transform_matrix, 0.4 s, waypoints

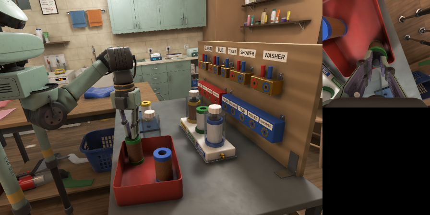R 547 -138 131, 0 0 -100, -91 41 0, 16. Base. Camera 597 -746 435, 9 93 -35, 99 -13 -9
matrix: -0.414 -0.910 0.000 0.547 -0.910 0.414 0.000 -0.138 0.000 0.000 -1.000 0.131; gripper: 0.016
base: 0.000 0.000 0.000

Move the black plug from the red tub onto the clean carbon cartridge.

matrix: -0.414 -0.910 0.000 0.547 -0.910 0.414 0.001 -0.138 -0.001 0.000 -1.000 0.147; gripper: 0.000
